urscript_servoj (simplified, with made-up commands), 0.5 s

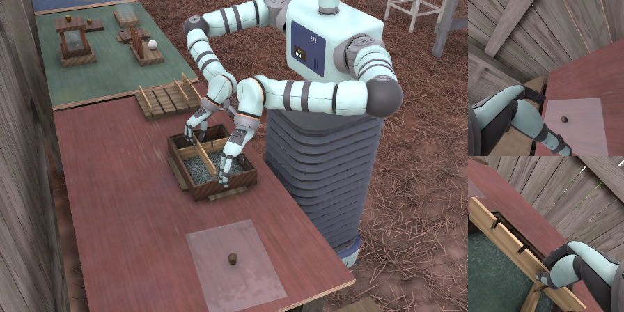R joints 82 35 -89 106 61 -89 132, 492 -17 89, 8 8 -99, 100 -5 7, 1, tips 13 33 104, 18 47 105, 3 47 105. L joints 85 77 -77 108 90 -97 119, 535 326 232, 0 0 -100, -81 -58 0, 81, tips 13 10 103, 18 -89 104, 3 -90 105. Torso joints 281. Base. Camera 912 1065 922, -36 -70 -61, -89 46 0
right: servoj([1.4252, 0.6164, -1.5545, 1.8499, 1.0565, -1.5597, 2.3070])
right: rq_move(251)
right: set_thumb([0.013, 0.033, 0.104])
right: set_index([0.018, 0.047, 0.105])
right: set_middle([0.003, 0.047, 0.105])
left: servoj([1.4828, 1.3482, -1.3455, 1.8900, 1.5697, -1.6926, 2.0831])
left: rq_move(0)
left: set_thumb([0.013, 0.010, 0.103])
left: set_index([0.018, -0.089, 0.104])
left: set_middle([0.003, -0.090, 0.105])
set_torso([0.281])
set_base([0.000, 0.000, 0.0000])

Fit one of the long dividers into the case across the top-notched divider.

right: servoj([1.4132, 0.6287, -1.5580, 1.8585, 1.0395, -1.5525, 2.3067])
right: rq_move(255)
right: set_thumb([0.014, 0.046, 0.099])
right: set_index([0.017, 0.039, 0.102])
right: set_middle([0.004, 0.043, 0.103])
